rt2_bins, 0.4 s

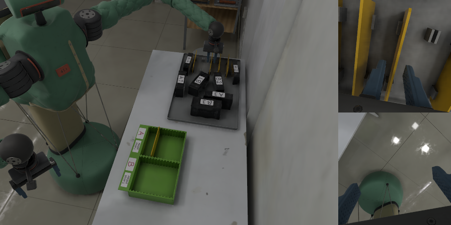R 485 -497 235, 0 0 -100, -32 -95 0, 110. L 629 622 61, 0 -1 -100, -95 -32 0, 28. Camera 1077 -667 1104, -33 58 -75, 86 50 1

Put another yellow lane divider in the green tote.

0 128 128 128 128 128 128 0 128 128 127 129 127 128 255
